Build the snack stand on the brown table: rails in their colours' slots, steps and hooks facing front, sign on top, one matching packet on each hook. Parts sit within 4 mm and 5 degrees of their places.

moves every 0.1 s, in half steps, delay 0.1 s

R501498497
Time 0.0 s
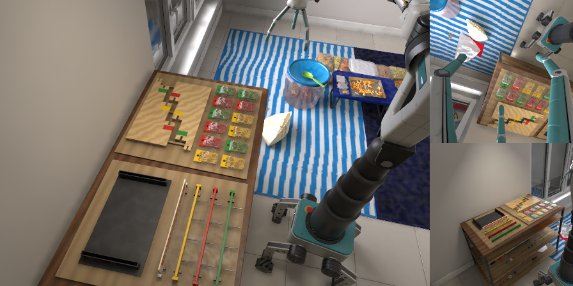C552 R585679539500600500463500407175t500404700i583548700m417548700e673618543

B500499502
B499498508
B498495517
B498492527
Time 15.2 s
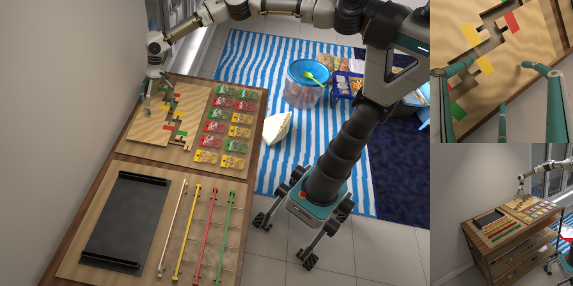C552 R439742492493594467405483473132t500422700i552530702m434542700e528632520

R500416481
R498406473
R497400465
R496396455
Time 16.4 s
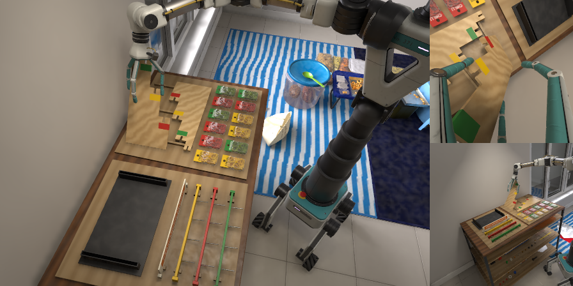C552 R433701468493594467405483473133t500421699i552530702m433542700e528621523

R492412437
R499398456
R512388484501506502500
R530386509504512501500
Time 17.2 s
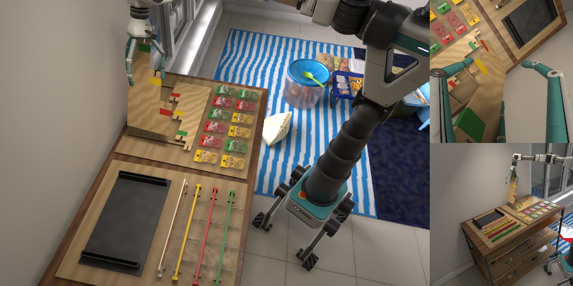C552 R439674465490596473403485483133t500421699i552530702m431541699e529616525

R610470599519540494500
R609474597519540494500
R607474596519540494500
R601474591517538494500
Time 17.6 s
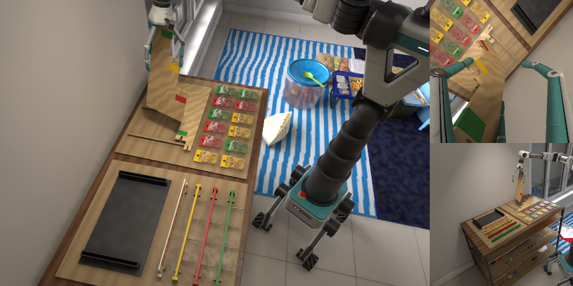C552 R455670481487598485401488503133t500421699i552530702m431541699e540615541

R583478576515530493500e544508545
R562482556511522494500e528510529
R538490532
hold
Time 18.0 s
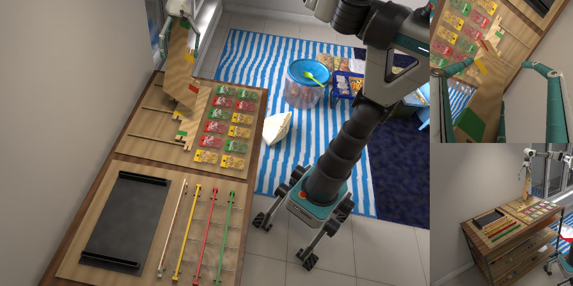C552 R468667493488599494402489518133t500421699i552530702m431541699e550616551

hold
R507498502
hold
hold
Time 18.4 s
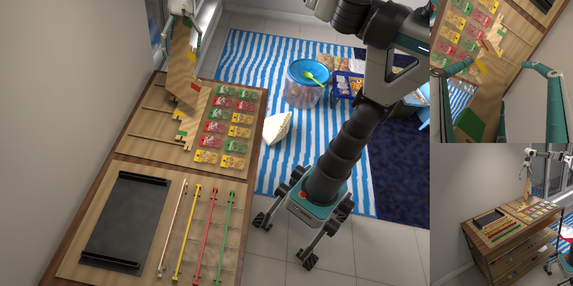C552 R469667494489599495402490519133t500421699i552530702m431541699e551616552

B501500502
B508501509
B522502522
B538505537
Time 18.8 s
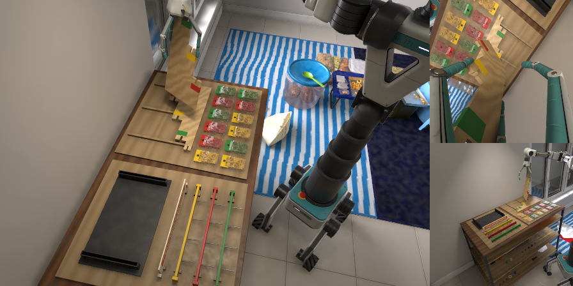C552 R468667491489599494402490518133t500421699i552530702m431541699e549616550

B551507549
B558509557
B559509558
B554508554
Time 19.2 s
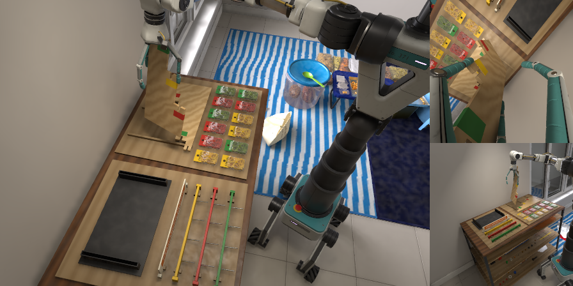C552 R451667445490599493401490504133t500421699i552530702m431541699e527616520

B545506545
B531504532
B515501516
B510498511
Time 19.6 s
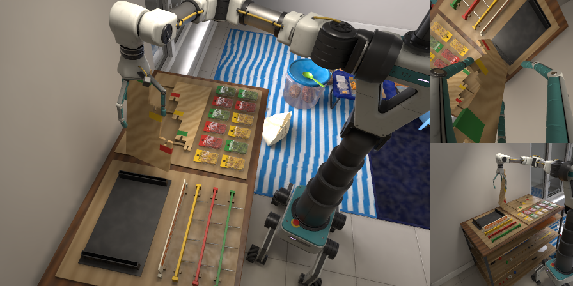C552 R444667409491599493401490492133t500421699i552530702m431541699e509616488

B519496519
B535494533
B548492545
B556491552
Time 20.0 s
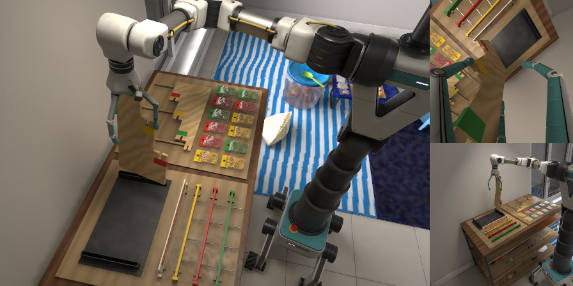C552 R440667389491599491402490486133t500421699i552530702m431541699e499616473

B559491555
B556491552
B548492545
B536494534
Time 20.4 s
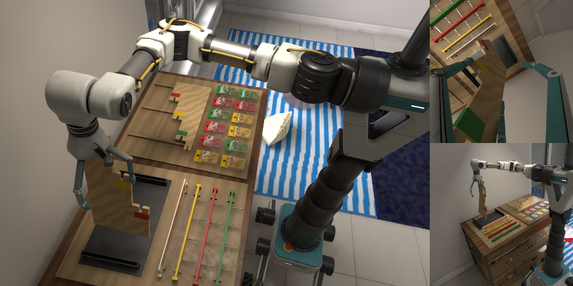C552 R431668340493599491405491471133t500421699i552530702m431541699e479616433

B520497519
hold
hold
hold
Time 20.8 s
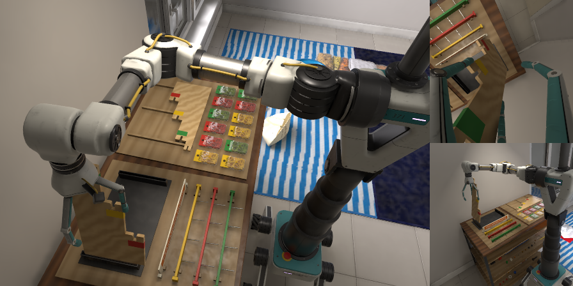C552 R432667324493599490406490467133t500421699i552530702m431541699e472616415

hold
hold
hold
hold
